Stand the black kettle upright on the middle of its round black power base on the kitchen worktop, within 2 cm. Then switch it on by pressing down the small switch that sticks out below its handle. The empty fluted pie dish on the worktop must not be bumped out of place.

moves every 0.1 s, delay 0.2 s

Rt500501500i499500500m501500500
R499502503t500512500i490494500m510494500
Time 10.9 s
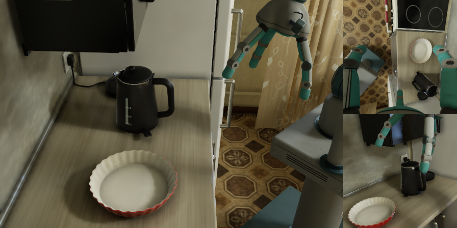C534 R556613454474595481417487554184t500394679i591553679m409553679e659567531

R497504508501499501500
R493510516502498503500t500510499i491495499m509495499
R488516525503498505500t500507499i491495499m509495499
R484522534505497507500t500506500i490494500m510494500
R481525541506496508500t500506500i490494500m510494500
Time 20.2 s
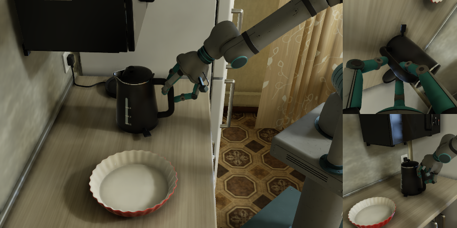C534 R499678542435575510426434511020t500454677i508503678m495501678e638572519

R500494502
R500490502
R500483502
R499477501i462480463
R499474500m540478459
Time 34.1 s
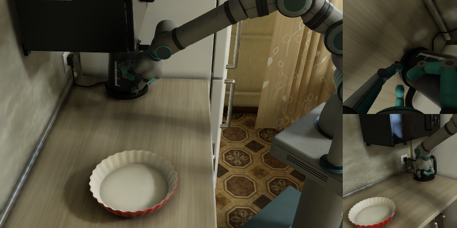C534 R466699576455588518491476597019t500500679i525515632m475514632e589591530

R501505500
hold
hold
R500494499
R501488497
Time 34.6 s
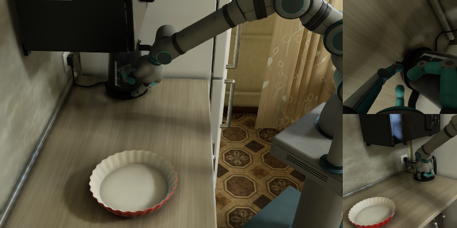C534 R467702576455587518491476597019t500500679i525515632m475514632e588592530

R503479490
R506473481
R508469472
R511471467
R511474468
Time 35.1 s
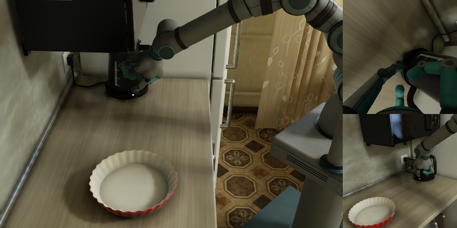C534 R468692570454587518491476597019t500500679i525515632m475514632e595585526

R509478472
R506484481
R503490488
R502496495
hold
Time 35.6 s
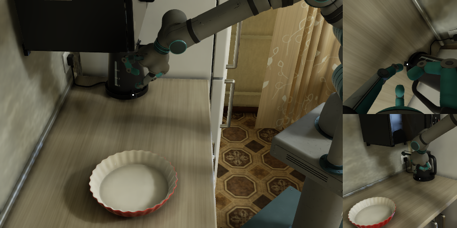C534 R473680556455587518491475597019t500500679i525515632m475514632e604579522

hold
hold
Rt500494502i501500505m499501505
Rt500469510i510506526m490506526
Rt500439511i535520545m465520545
Rt500412499i553530540m447530540
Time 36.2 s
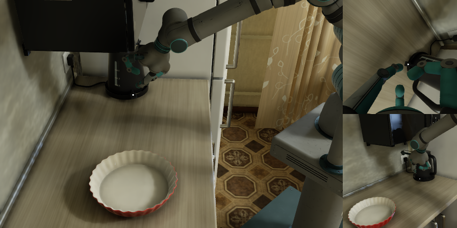C534 R474679555455587518491476597022t500497680i525515635m475515635e604579521

Rt500425490i555532519m445532519
Rm465520503
Ri516509498
hold
hold
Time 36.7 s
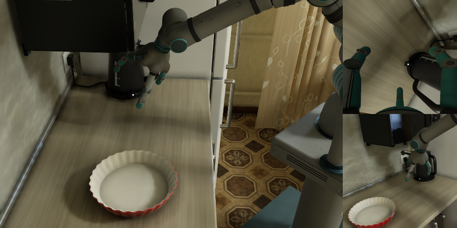C534 R474679555455587518491476597184t500396680i589551679m411552679e604579521

hold
hold
hold
hold
hold
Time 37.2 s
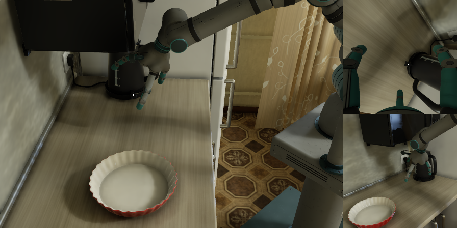C534 R474679555455587518491476597184t500394679i592553679m409553679e604579521

hold
hold
hold
hold
hold
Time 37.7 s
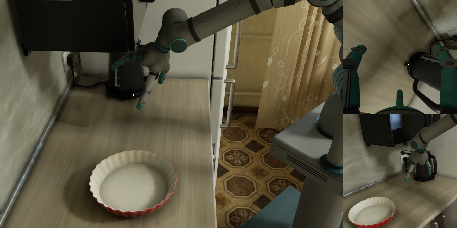C534 R474679555455587518491476597184t500394679i592553679m409553679e604579521

done
